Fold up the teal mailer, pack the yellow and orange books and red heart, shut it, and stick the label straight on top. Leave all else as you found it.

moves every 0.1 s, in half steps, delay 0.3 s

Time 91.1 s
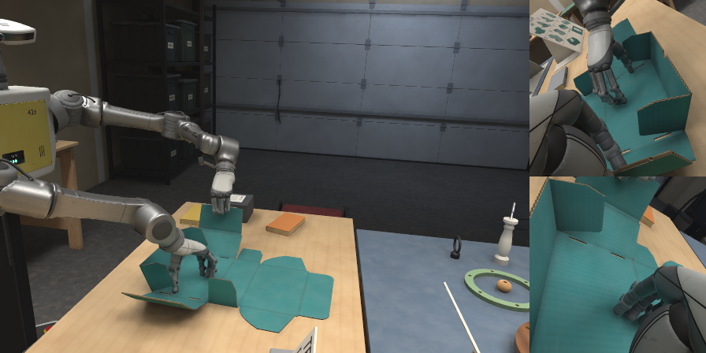C517 R454646488501600501566499575088t510498633i524601636m506604635r488605631e365564430 L466624547500600501499499600000t517467622i521452620m507453573r489456565e414566640

Lt502474488r500499498
Lt502474487i506523478m500499498r500498499
Lt502474488
L501496503498500499500t501480491i504519484
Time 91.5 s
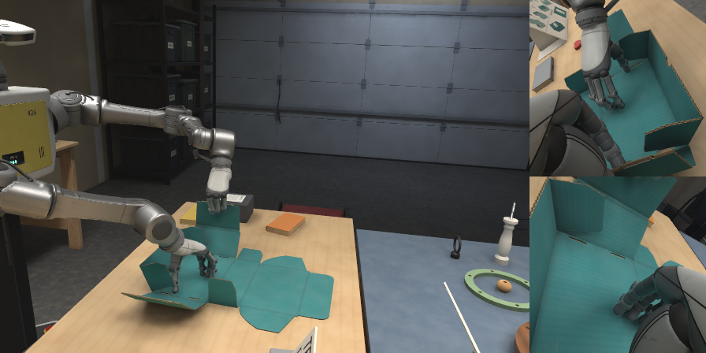C517 R454646488501600501566498575088t510498634i525601636m506604635r488605631e365564430 L464619540500599514499486599000t517467622i521452621m507453569r489455561e418561630

L504502519487500498500t500493498i501507496m500500501r500501500
L509506537474500500500t500501500i500499500
L512508548468500501500
L512508548467500500500t500501499i500499500
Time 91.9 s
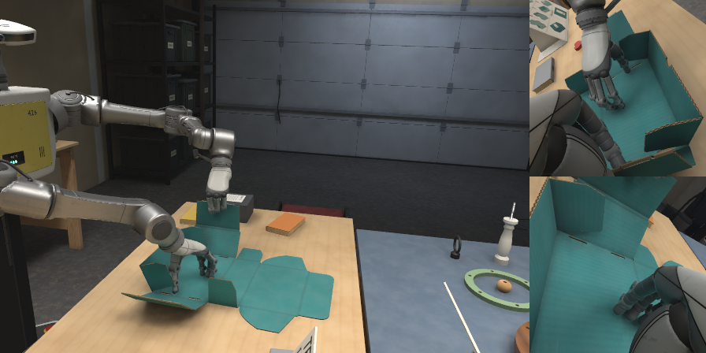C517 R454646488501600501566498575088t510498634i525601636m506604635r488605631e365564430 L464619540500599514500486599000t517466622i521452621m507452567r489453560e417561631

L510512547467500500500t500501499
L508512546467500500500t499503500i499498501
L510510547468500501500t499507500i499491502m500501503r500501503
L509504544473498501500t499509500i498483502m500501506r500502506
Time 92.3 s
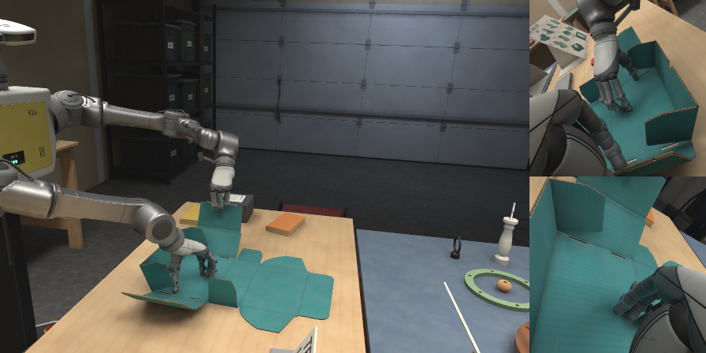C517 R454646488501600501566499575088t510498634i524601636m506604635r488605631e365564430 L466621548501600493500507600001t517468623i521450622m507452569r489454560e412567643

L508490532489490502500t498510500i497479501m500501504r500502508
L504476517506482502500t498510503i497481500m500503505r500501506e496468521
L502468508515476503500t498510507i498484500m500500506r500500505
L504470505516476501500t498507505i498490500r500500503
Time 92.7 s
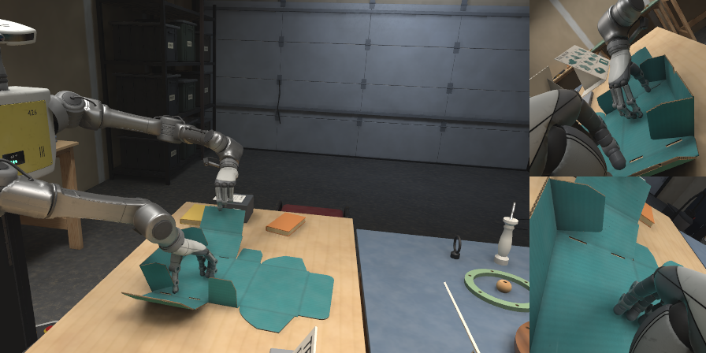C517 R454646488501600501566499575088t510498634i524601636m506604635r488605631e365564430 L468622557501596471499529596011t516475622i520442623m507453571r489455563e405575653

L517486489510484499500t499504502i499495500m500498504
L535504472504490501500t500499499
L552516453502490501500t501498498m500500501
L564518442500488500500t501497498
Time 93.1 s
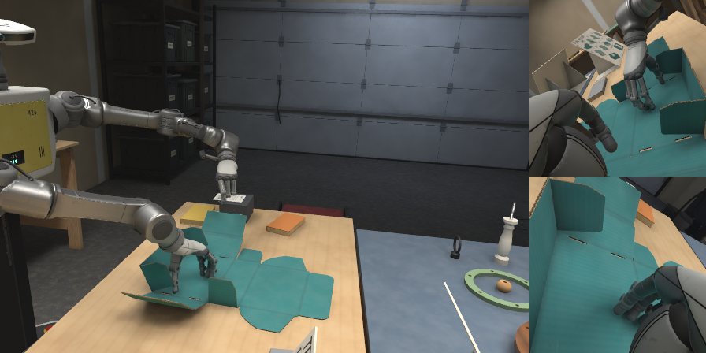C517 R454646488501600501566499575088t510498634i524601636m506604635r488605631e365564430 L469617560504597478484523596034t513487628i517420624m507453578r489456570e404567657

L569522438499486497500t501498498e536516416
L572528437499484497500t501498497e532514411
L567542441501484498500t501498497
L561556447501484498500t501497497
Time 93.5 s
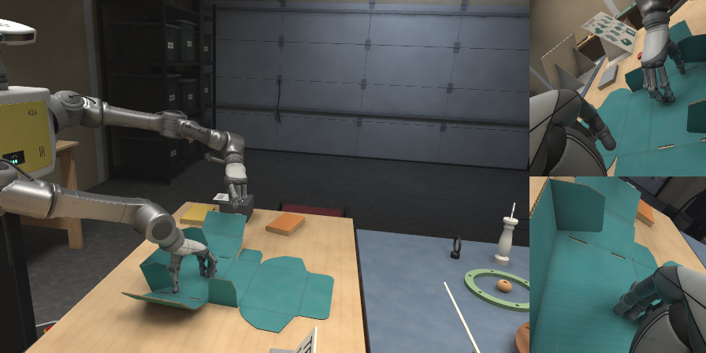C517 R454646488501600501566499575088t510498634i524601636m506604635r488605631e365564430 L480619552504598480476521595033t513485626i516419624m507453580r489456571e410569646

L549570461501484496500
L537580476501484496500
L524574489501486498500t500499500
L514560493501488498500
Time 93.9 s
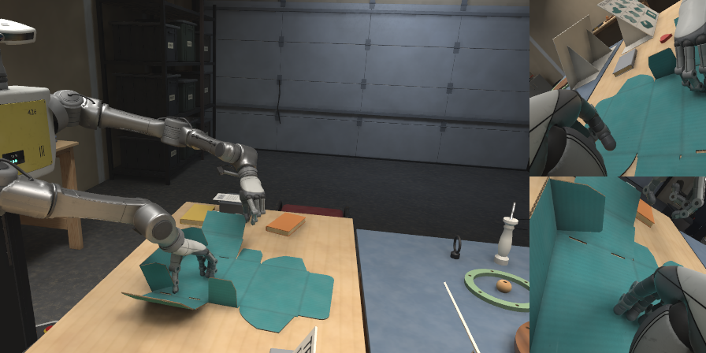C517 R454646488501600501566499575088t510498634i524601636m506604635r488605631e365564430 L494627540506598480466520592030t514482623i516419624m507453580r489456571e416573627

L508550495
L501544498
L497528493
L496510488
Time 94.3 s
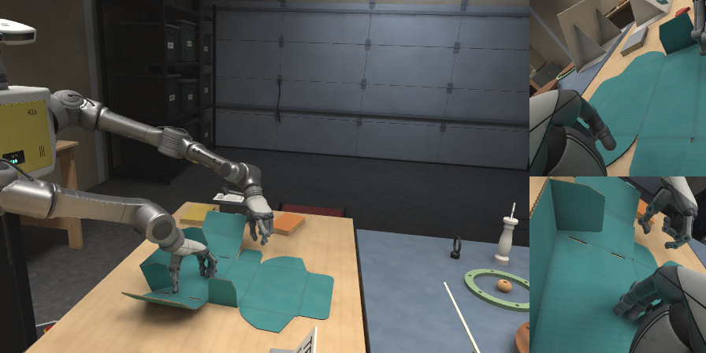C517 R454646488501600501566499575088t510498634i524601636m506604635r488605631e365564430 L500642537508598481457520588029t515481622i516419624m507453580r489456571e416580617

L494500484
L495500485
L497500491
hold
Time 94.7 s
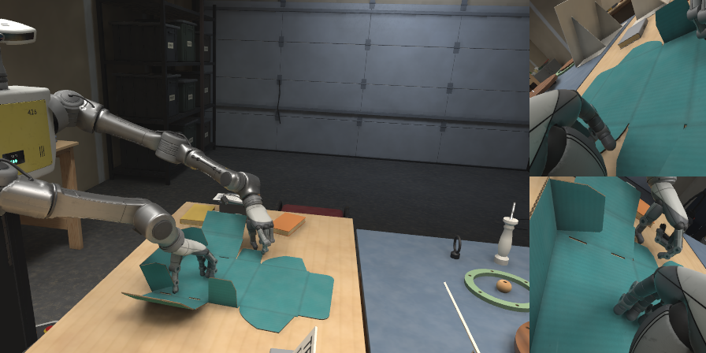C517 R454646488501600501566499575088t510498634i524601636m506604635r488605631e365564430 L500648535509598482457521588028t515480622i516419624m507453580r489456571e415584613

hold
L496490495t500497500
L497480493e504486501
L497470491t501496500e506480502
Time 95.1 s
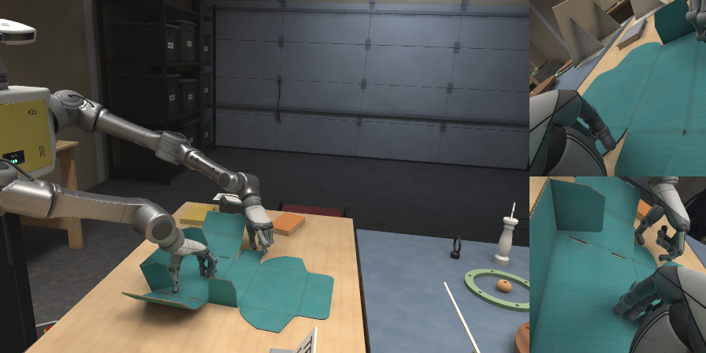C517 R454646488501600501566499575088t510498634i524601636m506604635r488605631e365564430 L500648534509598482457520588030t514482622i516419624m507453580r489456571e415584612

L495466485
L493462478t501495500
L489462469t501494499
L487464461t501493499
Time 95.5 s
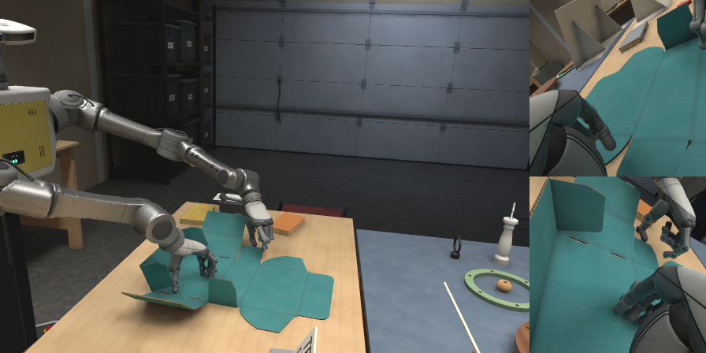C517 R454646488501600501566499575088t510498634i524601636m506604635r488605631e365564430 L500644533509598482457520588031t514483623i516419624m507453580r489456571e416581614

L486468452503500502500t501492499
L483476441507500504500
L481486430508500505500t501492500
L481502426t501493501
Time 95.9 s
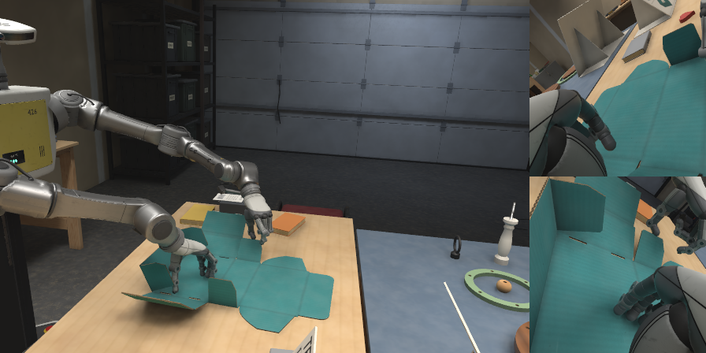C517 R454646488501600501566499575088t510498634i524601636m506604635r488605631e365564430 L499635528510598482457520588031t514483622i516419624m507453580r489456571e417577614

L484512430502498501500
L484526440e496506440
L486540448t500500499e491512440
L491550463t500501500e487524444
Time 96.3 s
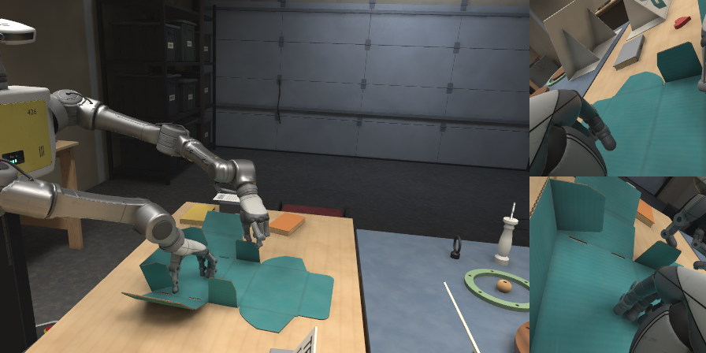C517 R454646488501600501566499575088t510498634i524601636m506604635r488605631e365564430 L495633514506599487457514589024t515476622i516419624m507453580r489456571e418574603

L492556476500500500500t500502500
L495538490t499503500
L497514498t499504500
L499502502
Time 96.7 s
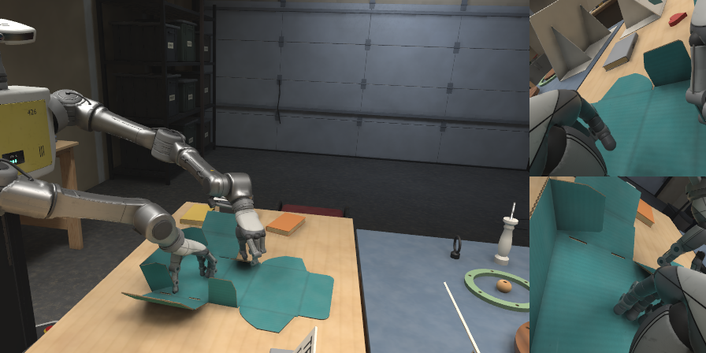C517 R454646488501600501566499575088t510498634i524601636m506604635r488605631e365564430 L493642504506599487456514589024t515476622i516419624m507453580r489456571e417577592

Lt499503501
hold
Lt500502501
Lt500502500
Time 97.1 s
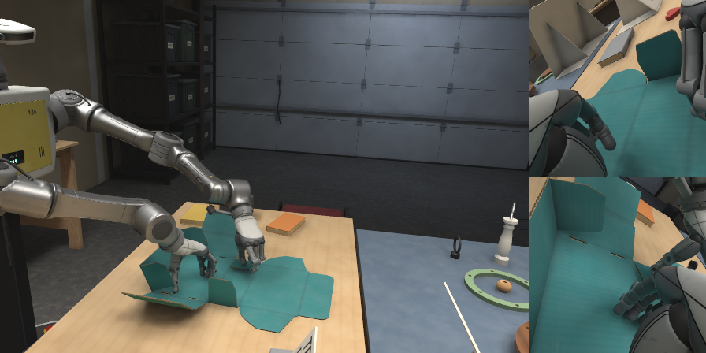C517 R454646488501600501566499575088t510498634i524601636m506604635r488605631e365563430 L492645503506599487456514589027t515479622i516419624m507453580r489456571e415579589

L496500502
hold
hold
hold
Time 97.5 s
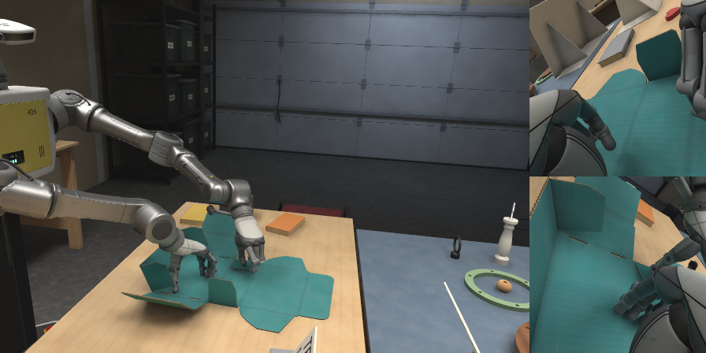C517 R454646488501600501566499575088t510498634i524601636m506604635r488605631e365564430 L492645503506599488456514589029t515481622i516419624m507453580r489456571e415580589

R494504498t500501501i500502500m500499501 L499478509t500497500i500504500
R494490501499502502500t500500501i500503500m500500501 L502458518501502498500t501495500i501505500
R501488520499510502500t500497500i500503500m500500501r500501500 L504454527502506497500i501505500
R507490538499518502500i500502499m500501500 L499464531503512492500t501496500i501505500
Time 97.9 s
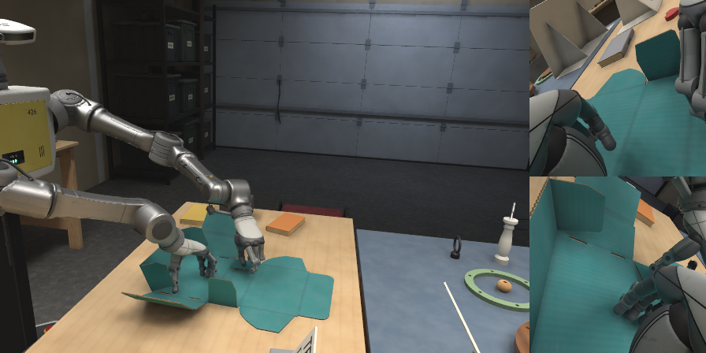C517 R454646488501600501566499575088t510499634i524602636m506604635r488605631e365564430 L492645503506599488456514589029t514481622i516419624m507453580r489456571e415580589

R509496549500522500500e521502526 L499476535505520489500t501496500i501505500
R510500547498522499500r500501500 L499486538507524485500t500496500i500505500
R505510532499514497500 L500490536507526485500t501496500i500505500
R501520510501506498500 L500490536507526485500t501495500i500505500
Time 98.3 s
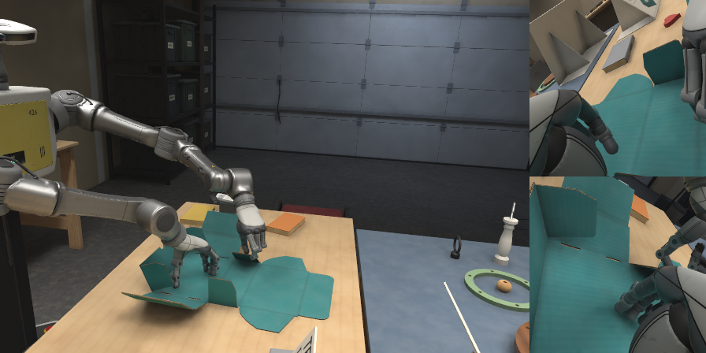C517 R455645492499600500573500569092t510497634i524605636m506605635r488605631e366562431 L494637509510599489462514592021t515476622i518425624m507453580r489456571e418576597

R497526501 L497496527509526487500t501495500i501505500
R494532498m500501501 L495504518509526487500t501495500i501505500
R494532498 L498508513507526485500t501495500i501505500
Rm500503501 L500510512507524485500t501495500i500505500e502494494
